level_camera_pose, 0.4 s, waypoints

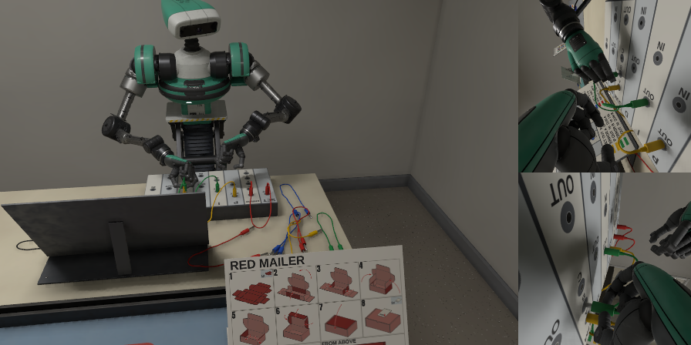R -267 839 1416, 14 57 -81, 99 -7 12, 2, tips 16 34 106, 19 57 108, 7 45 63, -10 43 56, -22 42 51. L -105 771 1438, -3 65 -76, 100 0 -4, 14, tips 17 -27 107, 17 -68 108, 6 -44 75, -10 -41 66, -21 -39 60. Base. Camera 924, 0 48 88, 100 0 0
R433710604514557419599493512002t500500500i500500500m500500500r500500500l500500500 L474693609497565424600500496014t500500500i500500500m500500500r500500500l500500500 B500500500

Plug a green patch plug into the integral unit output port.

R433714604514557419599493512000t504518490i503483490m500499500l501499501 Li499500500
